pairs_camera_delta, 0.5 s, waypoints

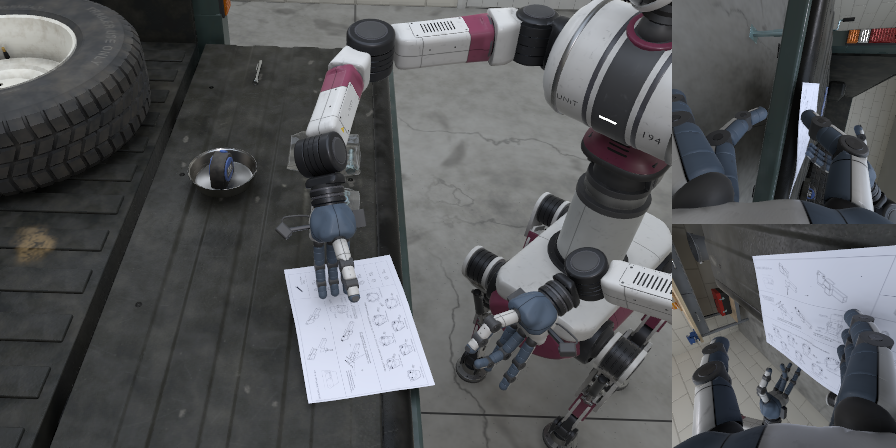R 12 112 1061, 16 99 -2, -20 5 98, 126, tips 0 -76 145, 23 74 147, 0 75 146, -23 74 147. L 243 220 1061, -82 57 -5, -38 -60 -70, 39, tips 0 29 145, 23 -102 129, 0 -28 147, -23 -102 129. Camera 882, 2 -73 -68

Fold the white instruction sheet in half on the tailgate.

R: position x=-13 y=-54 z=+43 rotation rx=-17.0 ry=+4.0 rz=-2.0 thumb thumb_x=+0 thumb_y=+0 thumb_z=+0 index index_x=+0 index_y=+0 index_z=+0 middle middle_x=+0 middle_y=-1 middle_z=+0 ring ring_x=+0 ring_y=+0 ring_z=+0 | L: position x=-19 y=+7 z=-8 rotation rx=+0.0 ry=+0.0 rz=-0.1 thumb thumb_x=+0 thumb_y=+0 thumb_z=+0 index index_x=+0 index_y=+0 index_z=+0 middle middle_x=+0 middle_y=+0 middle_z=+0 ring ring_x=+0 ring_y=-1 ring_z=-1
